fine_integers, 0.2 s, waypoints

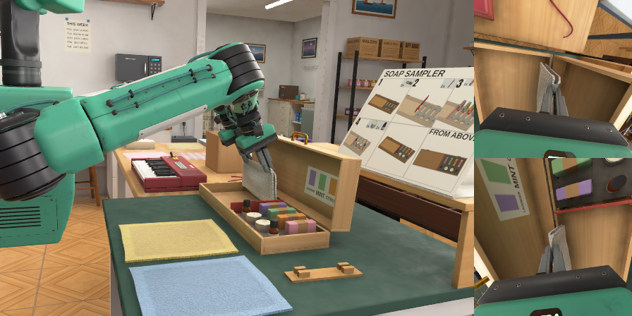R 689 147 138, 44 0 -90, -90 1 -44, 4. L 690 314 136, 44 -1 -90, 90 -1 44, 5. Base. Camera 153 -957 379, 36 92 -17, 93 -36 5
68898,14684,13801,-19606,19733,-4571,416,69010,31440,13585,19810,19578,4457,451,0,0,0

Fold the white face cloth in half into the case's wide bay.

70123,14653,13621,-19622,19766,-4454,226,70093,31475,13392,19870,19635,4372,394,-10,-5,0
